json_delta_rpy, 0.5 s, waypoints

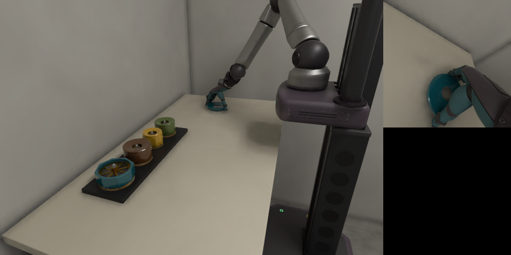R 480 -239 14, 3 -1 -100, 94 -34 3, 96, tips 15 -18 121, 21 107 124, 4 105 125, -12 103 121, -28 101 104. Base. Camera 111 988 490, 35 -83 -42, -93 -37 -5

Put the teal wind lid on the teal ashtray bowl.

{"arm": {"position": {"x": -0.1, "y": 0.1, "z": -1.3}, "grip": 0.96, "thumb": {"thumb_x": 0.1, "thumb_y": 24.2, "thumb_z": 6.0}, "index": {"index_x": -0.2, "index_y": -12.5, "index_z": 4.2}, "middle": {"middle_x": 0.0, "middle_y": -5.9, "middle_z": 1.0}, "ring": {"ring_x": 0.0, "ring_y": -3.3, "ring_z": 0.5}, "little": {"little_x": 0.8, "little_y": -1.9, "little_z": 0.6}}, "base": {"forward": -0.1, "left": 0.2, "turn_left": 0.0}}
